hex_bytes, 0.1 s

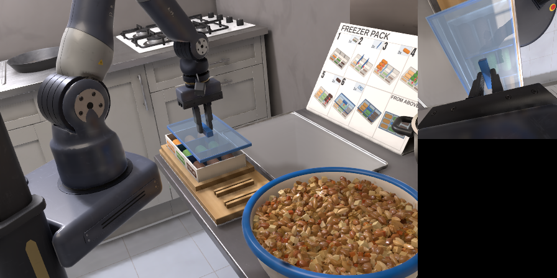R -77 466 1066, 0 100 1, -92 1 -40, 17. Base. Camera 1347, -6 43 90, 99 14 0

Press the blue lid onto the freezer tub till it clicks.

7F982D81B80080D801EF8800800800
